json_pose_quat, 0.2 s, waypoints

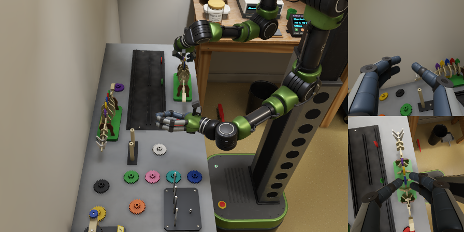R 404 -179 1051, -12 -45 -88, -99 11 8, 13, tips 0 -15 145, 12 15 146, -12 15 147. L 526 280 1127, 99 -5 12, -1 -94 -34, 22, tips 0 20 145, 12 -19 147, -12 -19 147. Base. Camera 546 1059 1945, -6 -69 -72, -100 4 5
{"right": {"position": [0.404, -0.179, 1.051], "rotation": [0.204, 0.655, -0.716, 0.131], "gripper": 0.013, "thumb": [0.000, -0.015, 0.145], "index": [0.012, 0.015, 0.146], "middle": [-0.012, 0.015, 0.147]}, "left": {"position": [0.526, 0.280, 1.127], "rotation": [0.110, -0.650, 0.132, -0.740], "gripper": 0.022, "thumb": [0.000, 0.020, 0.145], "index": [0.012, -0.019, 0.147], "middle": [-0.012, -0.019, 0.147]}, "base": [0.000, 0.000, 0.000]}

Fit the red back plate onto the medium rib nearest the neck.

{"right": {"position": [0.406, -0.182, 1.055], "rotation": [0.204, 0.653, -0.717, 0.133], "gripper": 0.015, "thumb": [0.000, -0.018, 0.145], "index": [0.012, 0.017, 0.146], "middle": [-0.012, 0.017, 0.147]}, "left": {"position": [0.526, 0.280, 1.128]}}
